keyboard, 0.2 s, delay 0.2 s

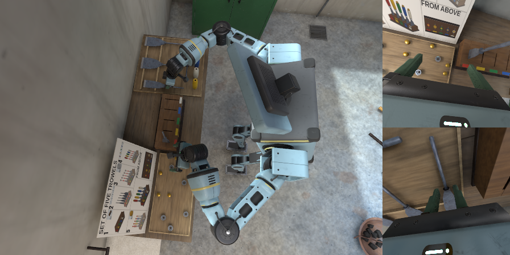R -115 1232 673, -25 97 2, -9 0 -100, 32. L -59 1095 200, -49 87 6, 11 -1 99, 110. Base. Camera 1282, 2 95 31, 100 -2 0

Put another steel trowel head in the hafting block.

R> f12
